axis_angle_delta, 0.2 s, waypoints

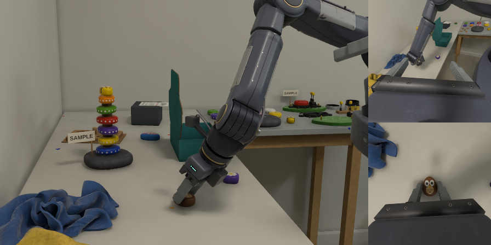R 602 -63 25, 41 -40 -82, -70 -72 0, 39. L 314 115 333, 52 -77 -36, -85 -44 -28, 110. Base. Camera 737 870 407, -14 -96 -22, -99 14 1

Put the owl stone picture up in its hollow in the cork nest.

right position: 0.0 0.0 2.5; rotation: 0.21 -0.98 -0.05 0.1; gripper: 0.0
left position: 0.0 0.0 0.0; rotation: 0.63 -0.78 -0.02 0.1
base: 0.0 0.0 0.0
